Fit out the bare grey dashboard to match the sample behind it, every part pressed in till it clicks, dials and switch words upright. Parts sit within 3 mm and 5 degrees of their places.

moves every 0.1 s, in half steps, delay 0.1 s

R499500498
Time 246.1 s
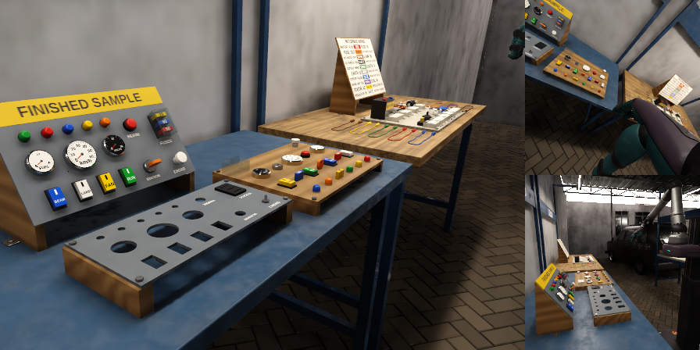C519 R638505461500600500437500577096t515488623i521606624m504606625r487607622l472604602e636398378

B504498505
B516495517
B531490534
B545486548
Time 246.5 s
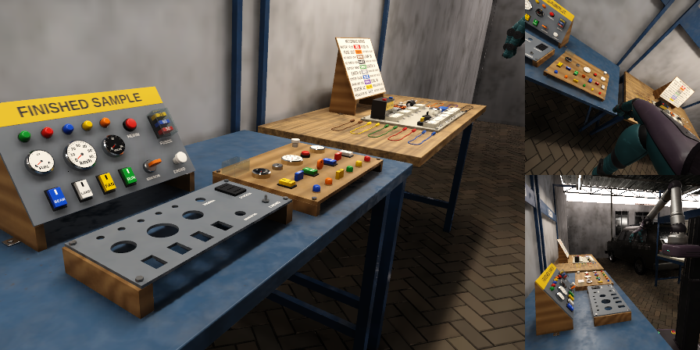C519 R634505464500600500434499575096t515488623i521606624m504606625r487607622l472604602e634398380

B553483556
B556483559
B552484556
B542487546
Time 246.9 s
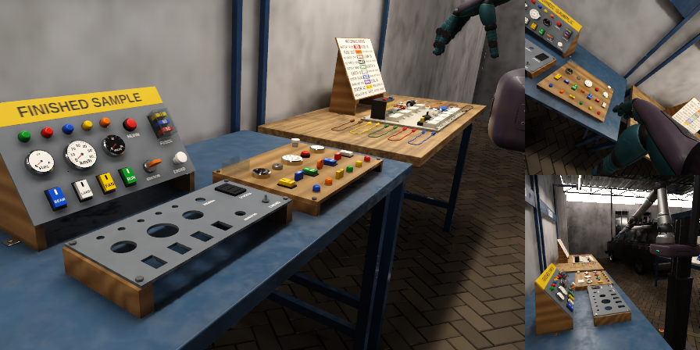C519 R601505489500600500422500562096t515488623i521606624m504606625r487607622l472604602e616398406

B529491531
B513496515
R506496493
hold
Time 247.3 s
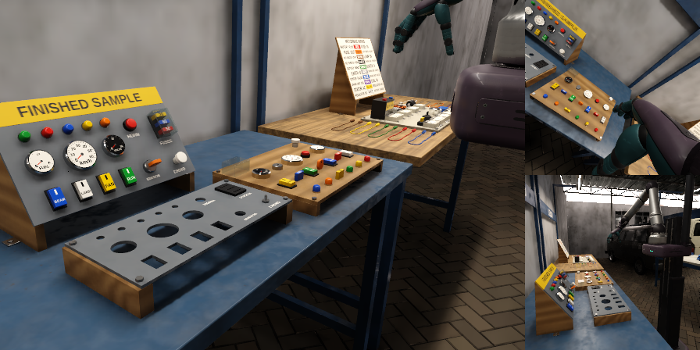C519 R589505495500600500418500557096t515488623i521606624m504606625r487607622l472604602e610398413

hold
hold
hold
hold
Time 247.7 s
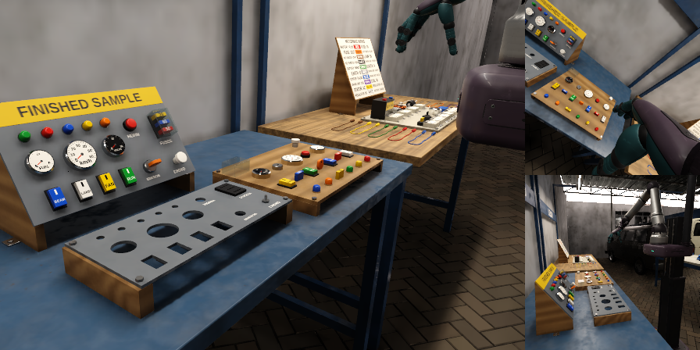C519 R590505494500600500418500558096t515488623i521606624m504606625r487607622l472604602e610398413

hold
hold
Rm500499500
Ri498500500m500488501r500494501l500499500
Ri496500500m500457488r500467498l502482507
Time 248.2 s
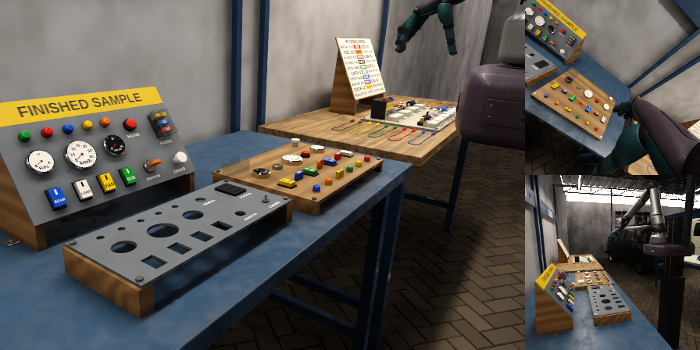C519 R590505494500600500418500558096t515488623i521606624m504603626r487606622l472604602e610398413

Ri495500500m502442464r502438474l505451500
Rm502456455r502445453l507438474
Ri498500500m502480466r503470452l505457455
Rm501495485l503484459
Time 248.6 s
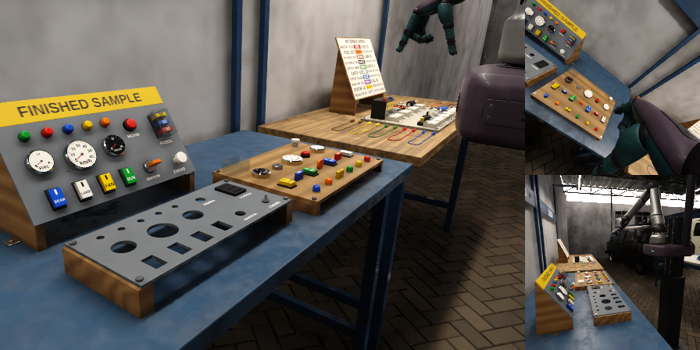C519 R590505494500600500418500558071t515488623i516604624m506545582r490541579l478539581e610398413

Rm500498493l500499480
Rm500500495
R497504497t500510501i500490501r500500496l500501498
R486514493500504500500t500512501i500489501
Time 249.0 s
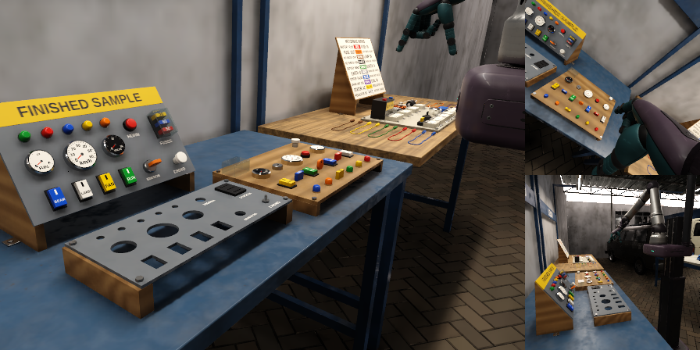C519 R590505494500600500418500558068t515490624i515603625m506543575r490540569l478539561e610398413

R472530486500512500500t500514501i500486501
R459544481500524500500t500512500i500487500
R450556477500536500500t500513500i500487500l501500500
R446560474500546500500t500513500i500488500
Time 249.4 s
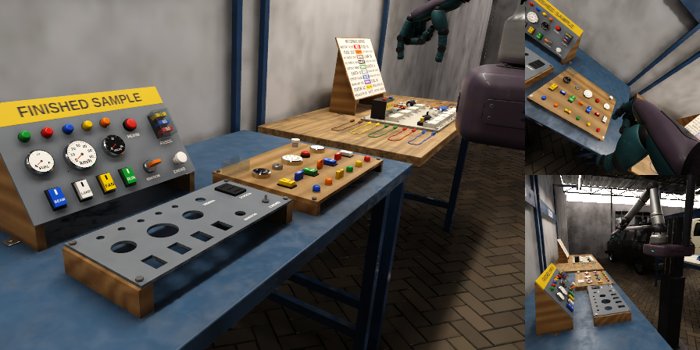C519 R586510492500600500423500563045t515505624i516586625m506543574r490540566l478539560e610398413

R446560472500550500500t500512500i500489500
R446560474502552499500t500509500i500495500
R451560474499548498500t500502500i500495500
R460554474499542498500t500502500
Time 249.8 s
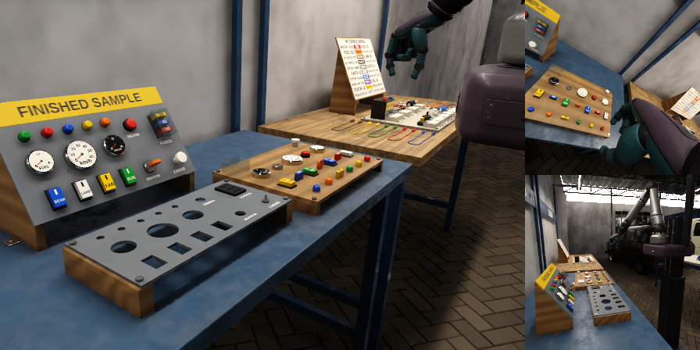C519 R577519489499600500442499581025t515519624i516575625m506543574r490540566l479539560e609399415

R468542477499536498500i500497500
R472532482500532500500i499499500
R467530484503536501500t501510498i501490498m500500499r500501499l500500499
R455540483503540501500t500501500i499500500m501500500l500499500
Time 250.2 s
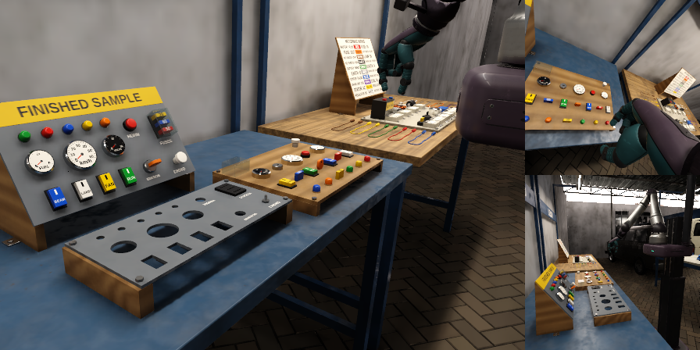C519 R571527485500600499461501592020t515521624i515571625m506543574r490540566l479539560e629409425

R446552478503546501500m500500501
R444558477502548499500i499505501m500500501
R448556477502540499500r500500501
R453550479502528499500l500501500
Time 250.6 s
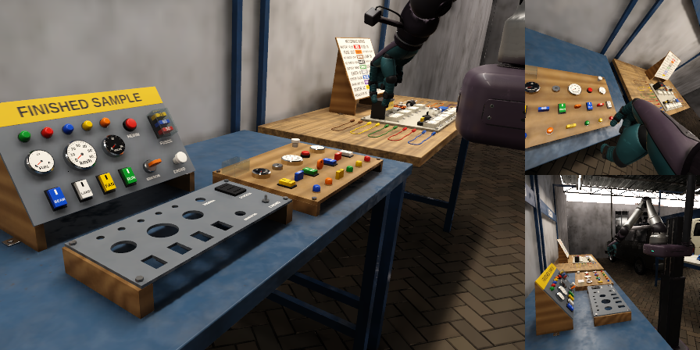C519 R564534483500600499482500598022t515521624i515572625m506543575r490541565l478538560e632418437

R468534484502516499500e472546563
hold
R493508494
hold
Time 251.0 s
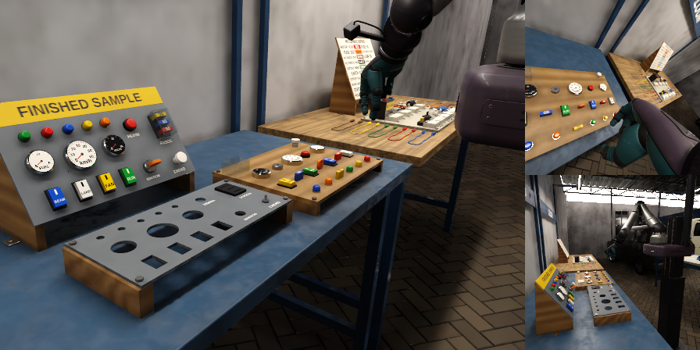C519 R559540481500600500491500600022t515521624i515572625m506543575r490540566l478539560e627426449

R499500498
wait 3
R501498497
R503498497
hold
hold
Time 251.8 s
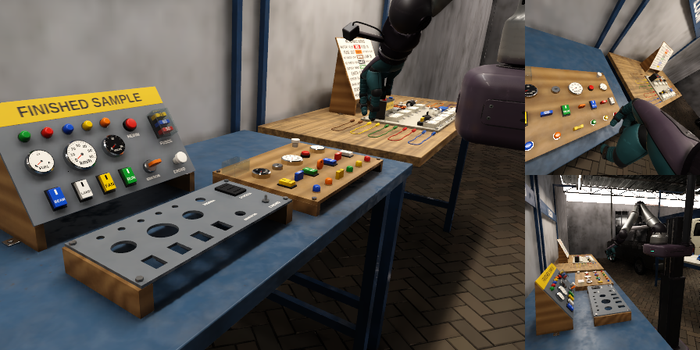C519 R559540480500600500491500600022t515521624i515572625m506543575r490540566l478539560e627426450

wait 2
R499500498
R498506496497502499500
R498514495496506500500e481500511
R496524491491510500500e465498516
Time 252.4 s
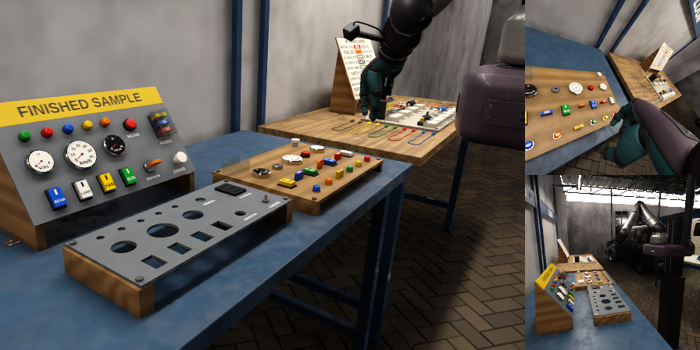C519 R559540480500600500492500600022t515521624i515572625m506543575r490540566l478539560e626426451

R493534490488514499500e450498521
R492544488485518496500e434498523
R492550486483522497500e419500526
R492554486482526495500e408498524
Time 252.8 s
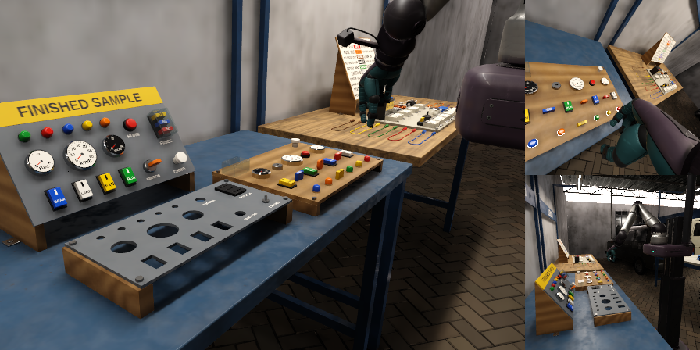C519 R558546478501600493499507600022t515521624i515572625m506543575r490540566l478539560e617426454

R492556488484530494500e396498523
R494554492488532492500e385498517
R495550498491534491500e377498510
R494544505498536490500e371498501
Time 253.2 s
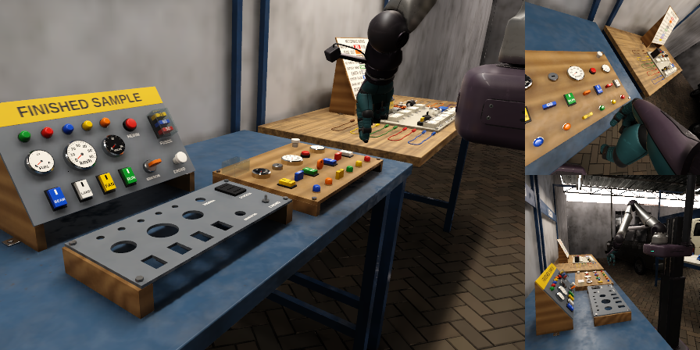C519 R557554477502599485513515598022t515521624i515572625m506543575r490540566l478539560e605426457

R492538510500538491500e370500493
R490530516506538493500e372500484
R486520522511536495500e377500475
R484510527514534496500e382500468
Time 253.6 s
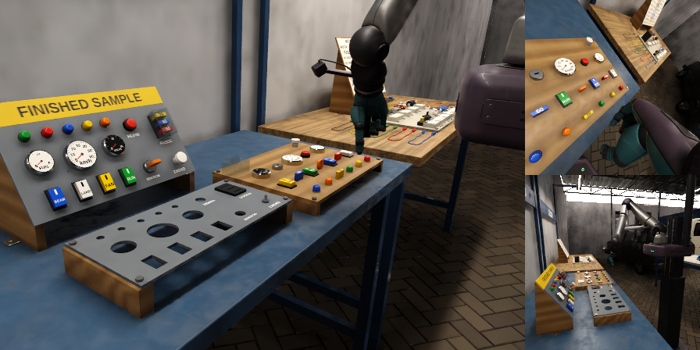C519 R555561478503599484535514593022t515521624i515572625m506543575r490540566l478539560e581426456

R481502531516530497500e393500463
R476496530518528501500e404500462
R476494529518524501500e417500463
R477490526517520503500e431500465
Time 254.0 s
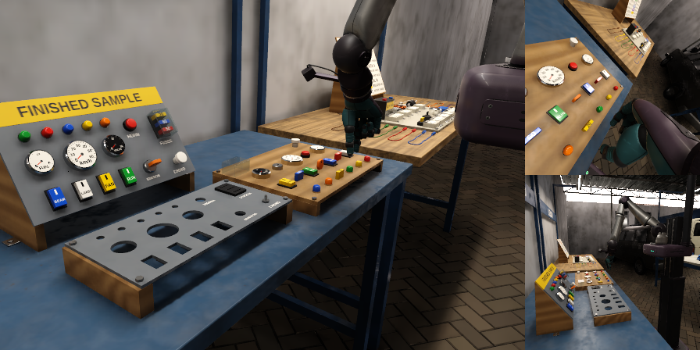C519 R553562483502600490548507587022t515521624i515572625m506543575r490540566l478539560e569425452

R481490522514516502500e447502469
R485490516512510501500e461500476
R492494510507506501500e476500485
hold
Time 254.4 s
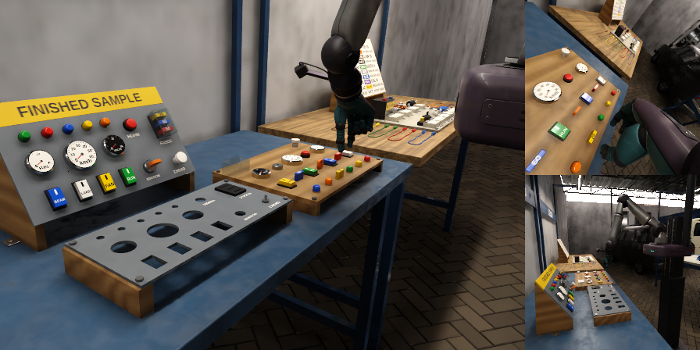C519 R549561487500600499557501582022t515521624i515572625m506543575r490540566l478539560e559425446

hold
hold
hold
R500510500
R500526500
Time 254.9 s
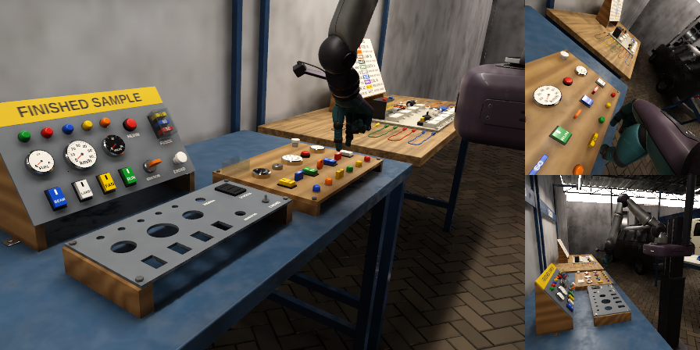C519 R549561488500600500557500582022t515521624i515572625m506543575r490540566l478539560e558426446

R498552501
R500574500
R500580500
R502574499
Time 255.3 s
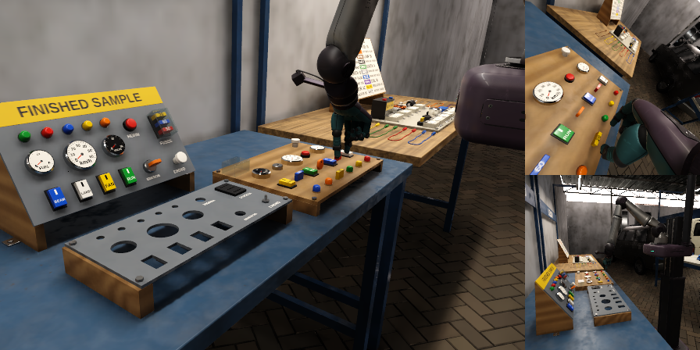C519 R548568488500600500557500582022t515521624i515572625m506543575r490540566l478539560e553434450

R502554499
R502536499
R502518499
hold
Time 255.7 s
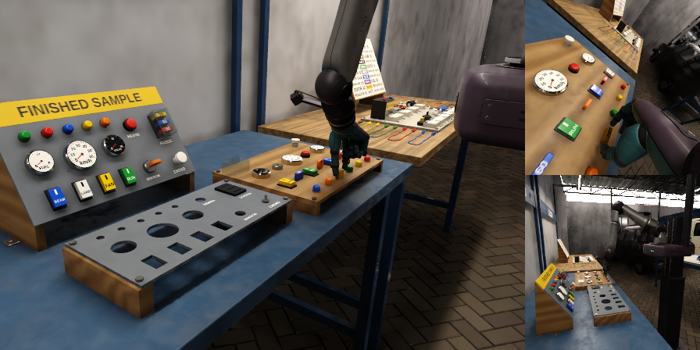C519 R548577488500600500557500582022t515521624i515572625m506543575r490540566l478539560e551439452

hold
hold
hold
Rt500505500i500495500
hold
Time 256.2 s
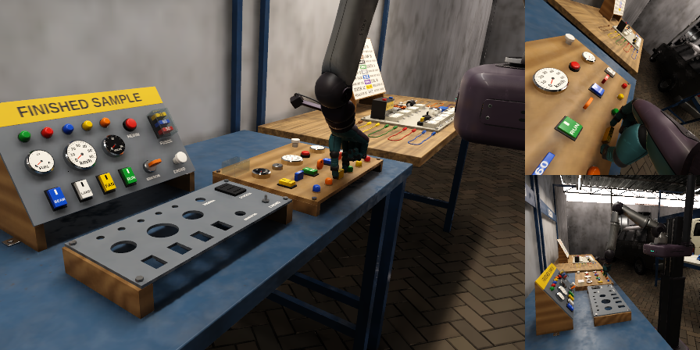C519 R548578488500600500557500582021t515521624i515572626m506543575r490540566l478539560e550440453

Rt500505500i500494500
Rt500505500i500494500
Ri500494500
Rt500503499i500496499m500500499r500500499
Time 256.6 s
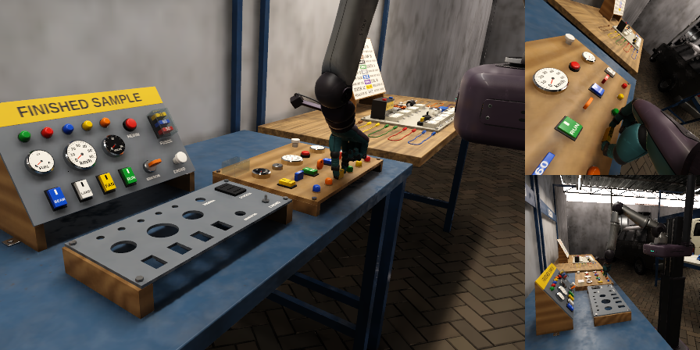C519 R548578488500600500557500582014t515526625i515567626m506543575r490540566l478539560e550440453

Rt500509497i501491497m500500497r500500497l501500498
Rt501514496i502486495
R502498499t501515496m500500497r500500497l501500497
R502494499m500500497r500500497
R502490499t501515496m500500497l501500497
